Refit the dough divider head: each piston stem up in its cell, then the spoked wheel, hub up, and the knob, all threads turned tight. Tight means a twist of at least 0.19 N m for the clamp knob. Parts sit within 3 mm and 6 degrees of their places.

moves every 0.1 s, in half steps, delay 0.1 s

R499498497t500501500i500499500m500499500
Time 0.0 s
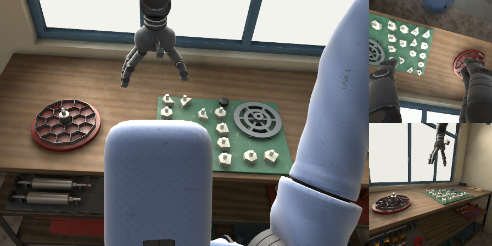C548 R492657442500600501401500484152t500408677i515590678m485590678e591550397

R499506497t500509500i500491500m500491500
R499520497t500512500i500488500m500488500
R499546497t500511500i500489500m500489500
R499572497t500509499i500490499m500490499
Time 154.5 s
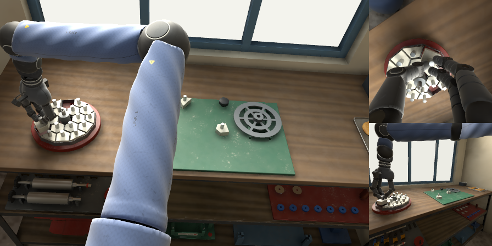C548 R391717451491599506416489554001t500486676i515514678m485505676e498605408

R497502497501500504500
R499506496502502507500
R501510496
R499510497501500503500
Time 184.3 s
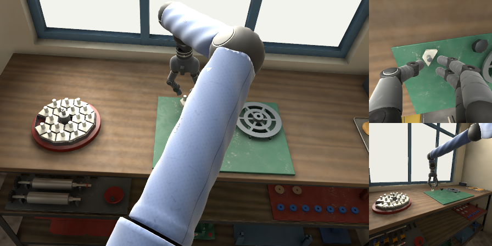C548 R520719496511599498597489480028t500474677i515525678m485525678e537599395

hold
hold
R497496497
hold
R496494499
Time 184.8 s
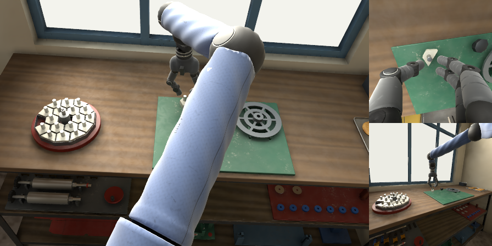C548 R520719496511599498597489480028t500474677i515525678m485525678e537598395

hold
hold
hold
R499510496t500505500i500496500m500495500
R499522496
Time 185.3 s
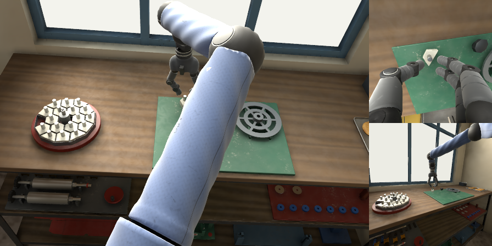C548 R520719496511599498597489480028t500474677i515525678m485525678e537599395

R499528496t500505500i500496500
R499526497t500505500i500496500m500495500
R497518497t500505500i500496500m500495500
R496508499t500505500i500496500m500495500
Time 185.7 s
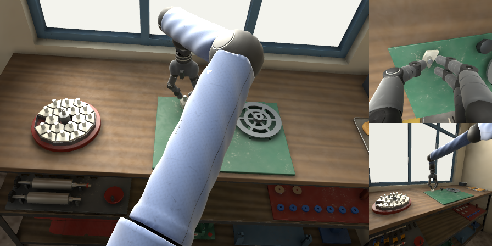C548 R520725495511599497597489480017t500480677i515520678m485519678e537602396

R498500499t500505500i500496500m500495500
R499498497t500505500i500496500m500495500
Rt500501500i500496500m500495500
Rt500499500i500500501m500495500
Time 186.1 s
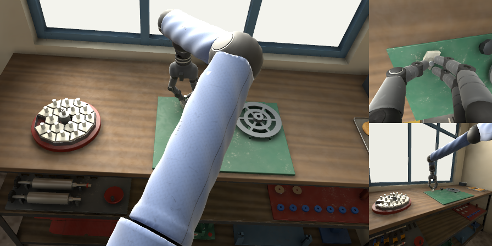C548 R520726496511599498597489480007t500486677i515516678m485513678e537602396

Rm500495500
Rt500503499i500499500m500499500
Rt500506498i500496498m500499499
Rt500509497i500493497m500497498
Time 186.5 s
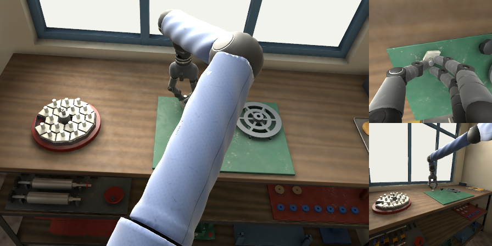C548 R520726496511599498597489480005t500485677i515516679m485509678e537602396

Rt500508497i500493497
R498492499i500493497
R499474497i500492497m500498499
R495450496
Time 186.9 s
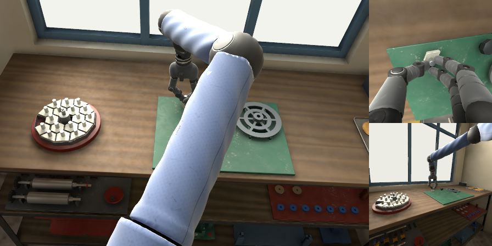C548 R520726496511599498597489480001t500488676i515516678m485506676e537602396

R485420495500514500500
R470402490500530500500
R438404484500544500500
R409424475498550499500e453474510
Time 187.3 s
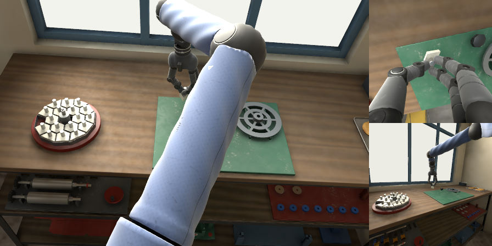C548 R516709495510599497594490467000t500488676i515516678m485505676e536593393

R385452472498554499500e438474516
R374474468498556499500e438482518
R372488465498558499500e439488518
R372494465498560499500e438490516
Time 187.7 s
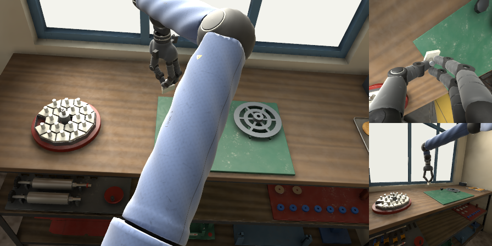C548 R493701489508599493574489433000t500488676i515516678m485505676e525587395

R372498465498562499500e440494517
R372498465497564501500e450506518
R375498464499564502500e455504515
R374498466499564502500e457512516
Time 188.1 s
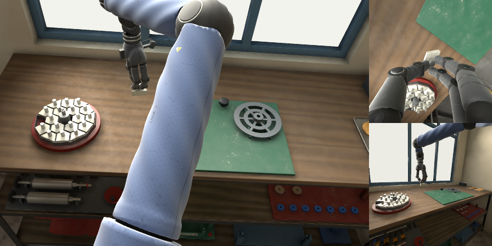C548 R467701482505599490537489408000t500488676i515516678m485505676e515585397

R372496465499566502500e453508514
R374496466497566501500e455512515
R375496464500564500500e455512515
R375500464500564500500e453512514
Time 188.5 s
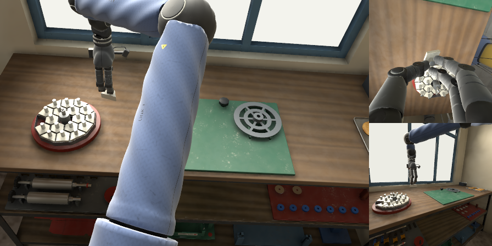C548 R441701475499599489491489401000t500488676i515516678m485505676e506586400

R374498466499562502500e455518515
R372496465499562502500e456530519
R374498466499560502500e447520515
R375504464500558500500e439516512
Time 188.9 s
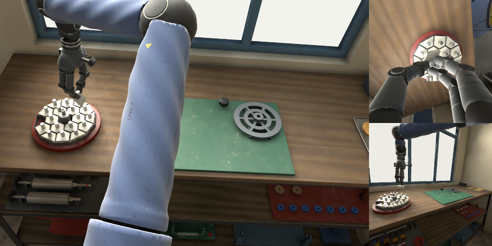C548 R414701468495599490449489415000t500488676i515516678m485505676e496588402

R377512465500556500500e440532517
R383528467499552502500e443550522
R407548475499546502500
R436562484500536500500
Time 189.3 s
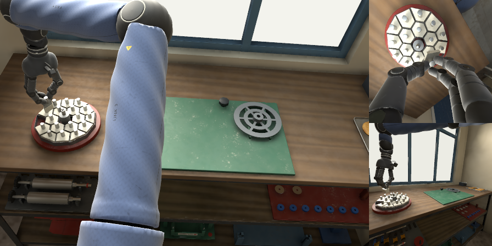C548 R389705462492599493420489441000t500488676i515516678m485505676e484596406

R467560492502524501500
R487548494501512503500
R499526496
hold
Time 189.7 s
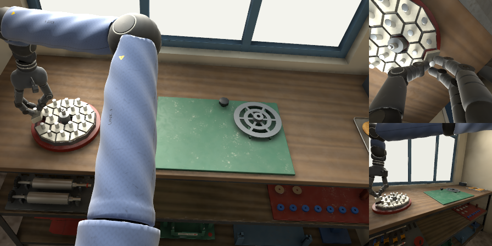C548 R383717460490599494412489454000t500488676i515516678m485505676e483604408

hold
hold
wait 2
R500498500
hold
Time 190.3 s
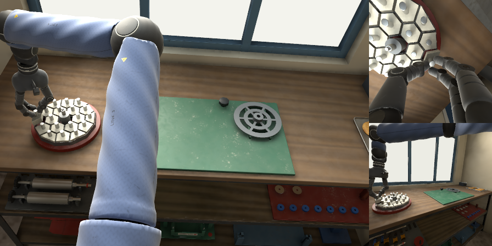C548 R383718460490599495412488453000t500488676i515516678m485505676e483605408

hold
hold
R498500499500502500500
R502504501502508501500
R503508503502510501500
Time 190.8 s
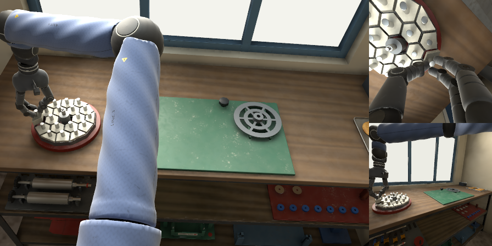C548 R384718461490599495412488454000t500488676i515516678m485505676e484605409

R502508501
R499508497
R499510497
R499510497
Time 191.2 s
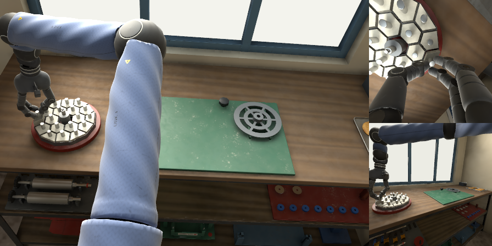C548 R384720461489599496410488458000t500488676i515516678m485505676e485607409

R498510499
R498510499
R499510497
R499510497
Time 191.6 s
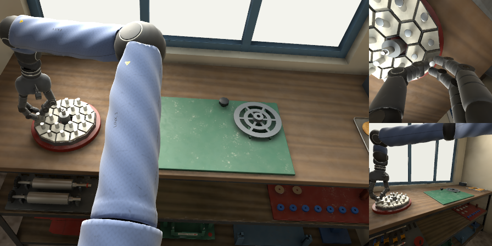C548 R384723461489599496410488458000t500488676i515516678m485505676e484609409

R499508497
R499506497
R499504497
hold
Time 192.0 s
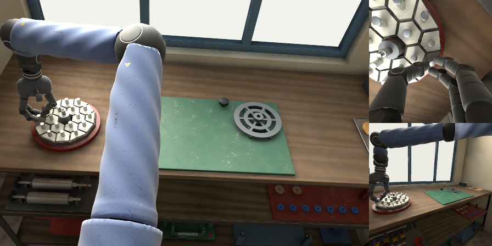C548 R384725461489599496410488458000t500488676i515516678m485505676e485610410

hold
Rt500503499i500495499
R496498499t500501500i500499500
R496496499t500499500i500501500m500502500
R499494497t500497500i500503500m500503500e492494499
R499482497t500496499i500504499m500505500
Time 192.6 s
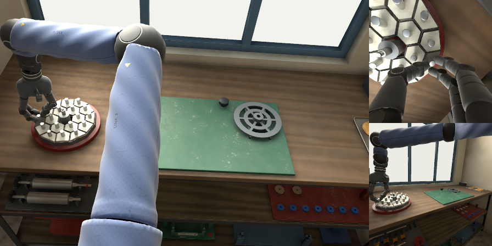C548 R384725461489599496410488458002t500487676i515517679m485506676e484609410

R499466497t500492500i500507500m500511501
R499456497t500489501i500509500m500515502
R499450497t500491501i500505500m500513502
R497454497i500501499m500509501
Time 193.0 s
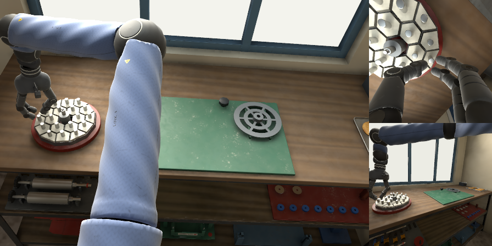C548 R384718461489599496410488458021t500478677i515525678m485518677e485604408

R496466499i500499500
R498482499t500499500
hold
R499498497
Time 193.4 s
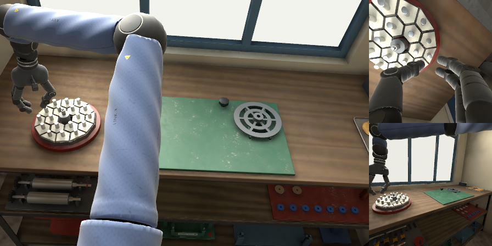C548 R384712461489599496410488458027t500475677i515525678m485524678e485602408

hold
hold
hold
R519482500t500492500i500508500m500509501
R544468501501502498500t500483500i500516500m500517501
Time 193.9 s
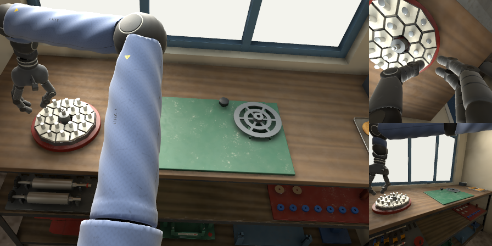C548 R385711461489599496410488458030t500473677i515526678m485525678e486601407

R580466505503504499500i500516500m500517501e564476489
R608478505501506498500m500511500e586482486
R628488507501508498500e602490484
R634494509501508498500e603494480
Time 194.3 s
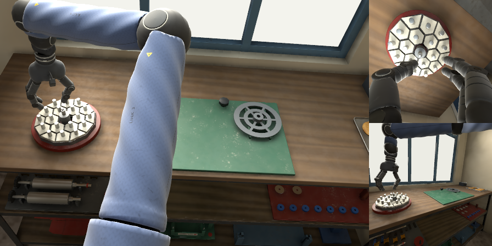C548 R406707463490599498408490461061t500458677i515541678m485541679e504597404

R633496511499508497500t500499500
R632496509499508497500
R632496509499508497500
R632498507501508496500e586496469
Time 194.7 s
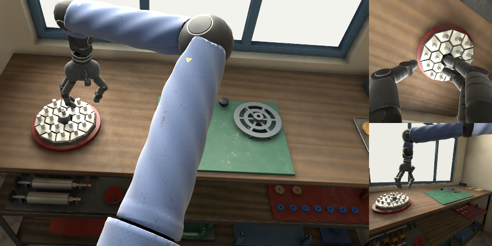C548 R435706465491600498406491466062t500457677i515541678m485541678e526596398

R632498509501508496500e580494467
R632496509501508496500e576498466
R632496509499508496500e574504465
R632498509499508496500e570504464
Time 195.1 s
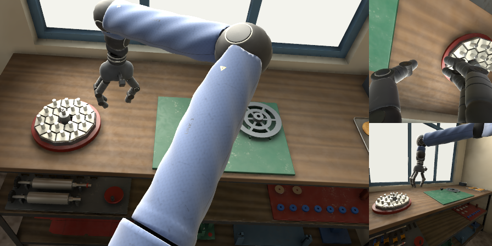C548 R463706467492600499404493472062t500457677i515542678m485541678e543595390

R632496509499510497500e566504464
R632496509501510498500e564504464
R632496509501510496500e558504464
R632496509501508496500e553506466
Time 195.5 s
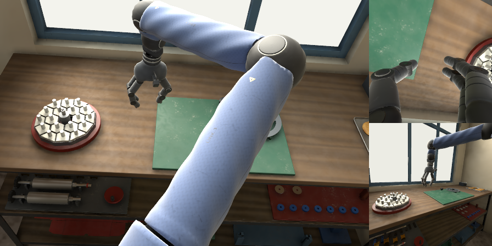C548 R492706469494600500403494479062t500457677i515542678m485541678e558595381

R632496509501508496500e548508467
R632496509501510496500e543508470
R634498509499510496500e538510472
R631496510499508496500e533508475
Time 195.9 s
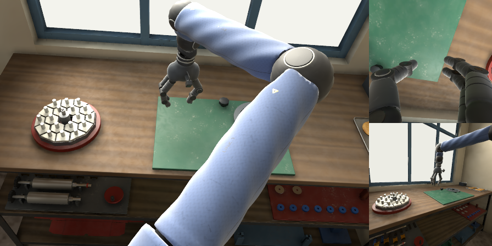C548 R520706471495600500401495485062t500457677i515542678m485541678e568596373

R631496510501508496500e530508478
R632496509501510496500e528510479
R632496509502510494500
R632496509502508494500
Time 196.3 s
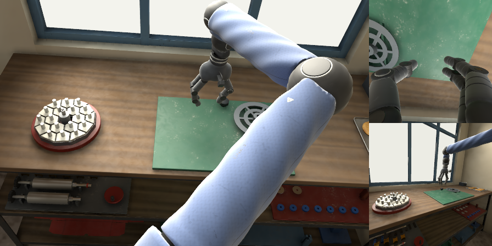C548 R548706474497600500400497491062t500457677i515542678m485541678e575597368

R632496509501508496500
R632498509499508496500e503516503
R629506510499508496500e494516511
R625516511501506496500
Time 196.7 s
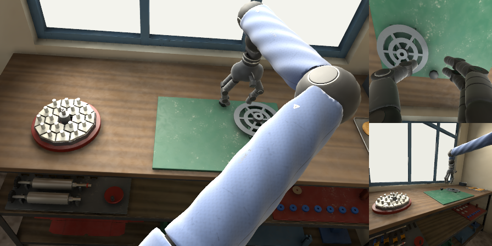C548 R577707476498600500400498497062t500457677i515542678m485541678e577599367

R607536507501506496500
R584552506501506496500
R547556503501504496500
R519546500
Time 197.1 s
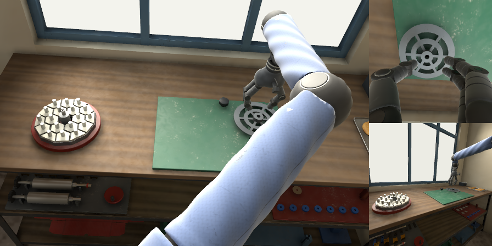C548 R595717477499600500400499501062t500457677i515542678m485541678e578607370

R503524499501502496500
hold
hold
hold
